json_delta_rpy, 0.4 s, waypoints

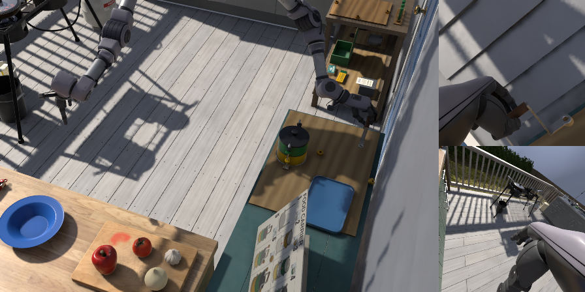R 576 -420 260, 13 -3 -99, -84 -53 -9, 96, tips 15 -12 123, 26 105 124, 5 106 125, -16 106 122, -40 102 103. L 246 770 149, 10 52 -85, -15 -83 -53, 12, tips 15 -32 124, 22 -59 125, 5 -59 125, -12 -42 56, -27 -39 52. Base. Camera 1830 453 1500, -69 -14 -71, -20 98 1

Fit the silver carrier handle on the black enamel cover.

{"right": {"position": {"x": 0.0, "y": 0.4, "z": 0.0}}, "left": {"position": {"x": 21.0, "y": -47.3, "z": 84.2}, "rotation": {"roll": -0.3, "pitch": -0.1, "yaw": 0.7}, "grip": 0.00, "thumb": {"thumb_x": 1.9, "thumb_y": -16.7, "thumb_z": -5.5}, "index": {"index_x": -1.0, "index_y": 8.9, "index_z": -3.1}, "middle": {"middle_x": 0.0, "middle_y": 7.9, "middle_z": -3.4}, "ring": {"ring_x": 0.1, "ring_y": -0.3, "ring_z": -0.8}, "little": {"little_x": 0.3, "little_y": 0.0, "little_z": 0.0}}, "base": {"forward": 0.2, "left": 0.3, "turn_left": 0.0}}
